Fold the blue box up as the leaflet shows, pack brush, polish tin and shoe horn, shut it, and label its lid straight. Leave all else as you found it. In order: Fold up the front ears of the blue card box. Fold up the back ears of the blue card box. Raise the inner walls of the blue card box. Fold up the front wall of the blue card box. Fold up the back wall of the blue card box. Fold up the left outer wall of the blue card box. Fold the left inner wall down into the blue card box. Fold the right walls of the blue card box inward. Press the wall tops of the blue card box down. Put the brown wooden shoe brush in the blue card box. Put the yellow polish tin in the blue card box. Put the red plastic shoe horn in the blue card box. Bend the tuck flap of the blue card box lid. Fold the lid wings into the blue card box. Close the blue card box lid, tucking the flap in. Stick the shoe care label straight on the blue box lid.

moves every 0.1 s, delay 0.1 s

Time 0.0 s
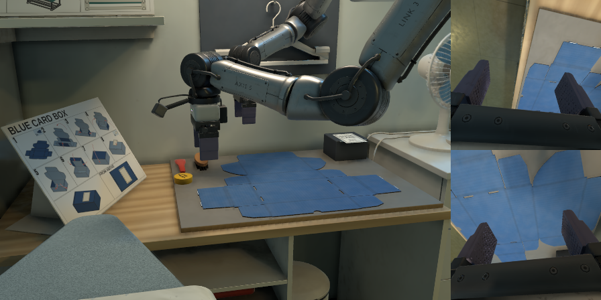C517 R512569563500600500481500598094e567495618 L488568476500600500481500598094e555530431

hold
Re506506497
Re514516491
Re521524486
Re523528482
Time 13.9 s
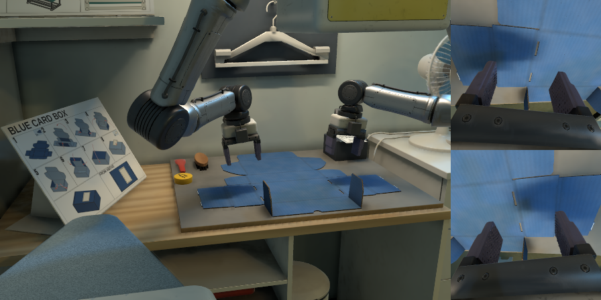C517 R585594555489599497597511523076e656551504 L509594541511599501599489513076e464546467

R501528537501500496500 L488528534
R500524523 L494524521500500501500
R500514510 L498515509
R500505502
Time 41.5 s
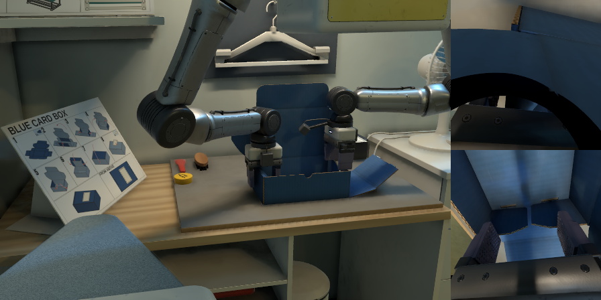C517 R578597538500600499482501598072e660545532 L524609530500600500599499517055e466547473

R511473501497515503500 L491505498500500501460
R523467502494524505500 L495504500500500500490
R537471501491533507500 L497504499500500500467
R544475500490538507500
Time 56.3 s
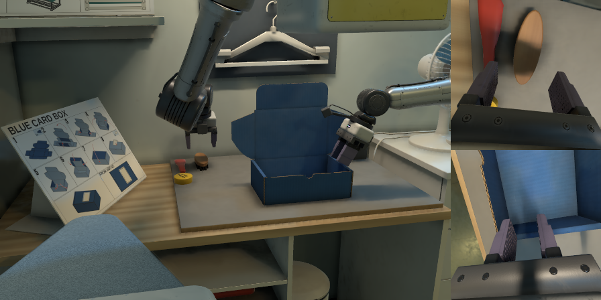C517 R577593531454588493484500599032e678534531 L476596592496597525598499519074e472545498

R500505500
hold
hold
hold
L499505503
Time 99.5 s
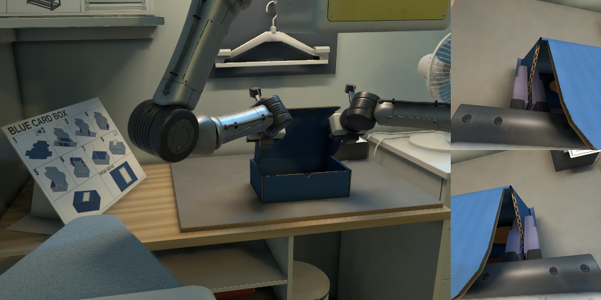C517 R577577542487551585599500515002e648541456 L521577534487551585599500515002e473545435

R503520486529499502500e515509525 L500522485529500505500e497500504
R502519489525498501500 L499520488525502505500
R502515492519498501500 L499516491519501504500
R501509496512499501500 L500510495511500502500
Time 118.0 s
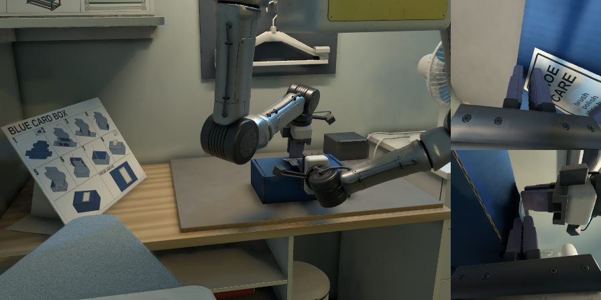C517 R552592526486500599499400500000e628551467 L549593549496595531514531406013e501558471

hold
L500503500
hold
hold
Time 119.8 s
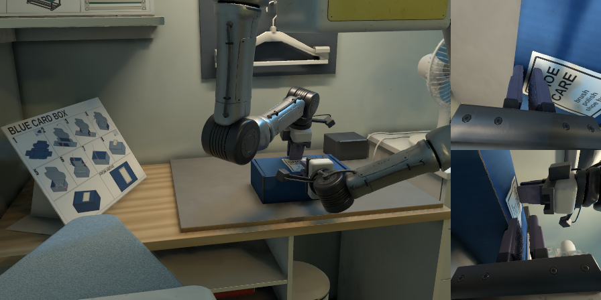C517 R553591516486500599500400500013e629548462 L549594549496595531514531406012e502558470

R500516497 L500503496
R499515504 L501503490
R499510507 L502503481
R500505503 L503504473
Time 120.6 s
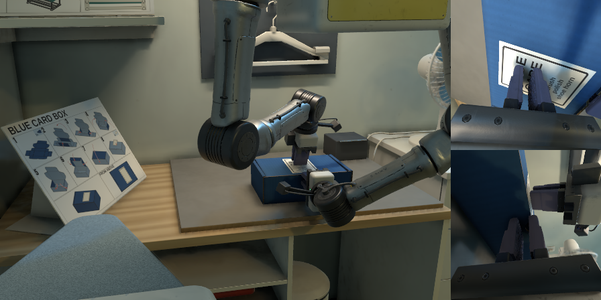C517 R553598515486500599500400500013e625550464 L551595537495595532514532406011e500558461

R500500502 L503503474
L502503480
hold
L501503494
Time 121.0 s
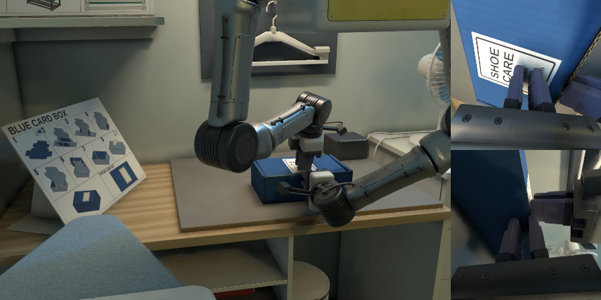C517 R553598515486500599500400500013e625550464 L552595528495595532514532406012e499557453

hold
hold
R501498497500500500540 L500497497498500500540
R502496493499500500540 L500491496499500500540
R508491487497500500540 L496482497501500500540
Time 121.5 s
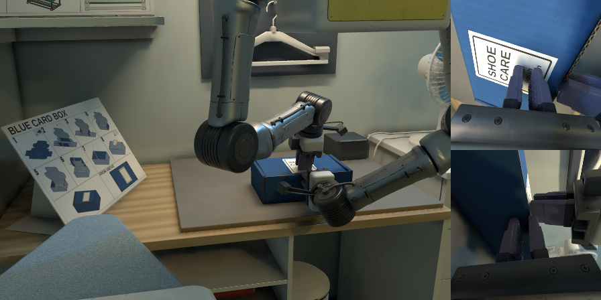C517 R553598515486500599500400500013e625550464 L552594527495595531514531406013e499557453

R516487486494500499540 L489476496502500500540
R527484488489500498540 L477476492504500501540
R536482494485500498540 L467479488507500501540
R543480499482500498540 L458483485509500501540
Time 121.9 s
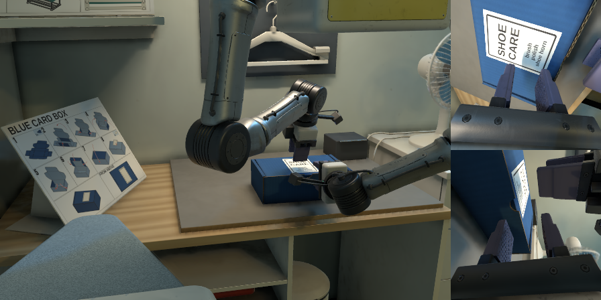C517 R561592510486512598498401512047e635545458 L545585525495593535513535407037e495556450

R546479502480500498540 L453485484510499501540
R543480503481500498533e540465475 L453487484510499502540
R537482502484500498500 L459489485509500502535
R527487501489500499500 L469492489507500501500
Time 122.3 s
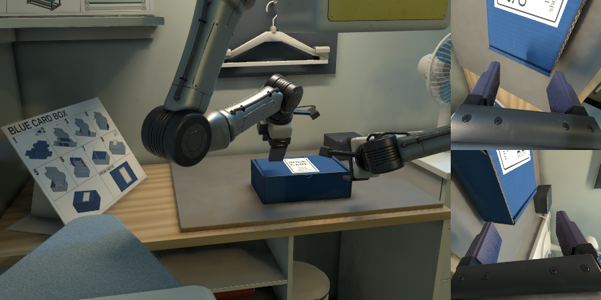C517 R579584511486539591494408539083e654532448 L527579518493588548513548413073e477548438

R517492501493501499500 L479495494504500500500
R508496502 L490498498502500500500
R502499501
hold
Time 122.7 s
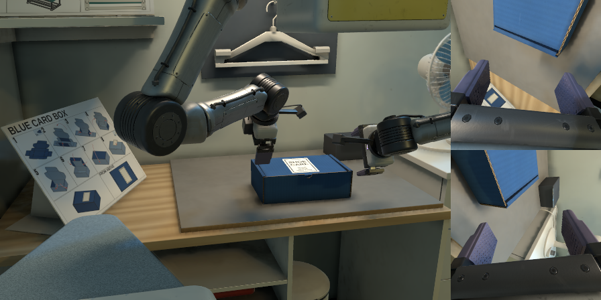C517 R586581512487547587493412547094e661525444 L519577515492585553513553416094e466540432

hold
hold
hold
hold
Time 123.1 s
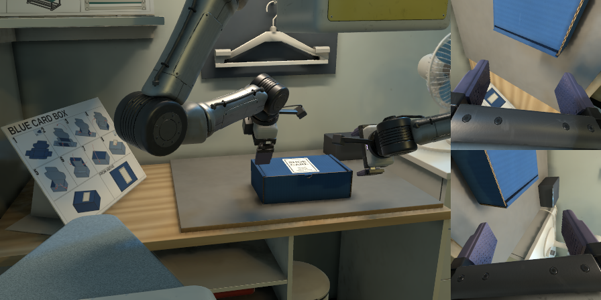C517 R586581512488547587493412547094e661525444 L520577515492585552513553416094e466540432

hold
hold
hold
hold
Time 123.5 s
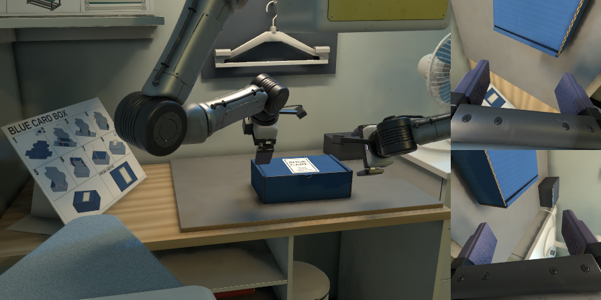C517 R586581512488547587493412547094e660525444 L520577515492585552513553416094e466540432

done
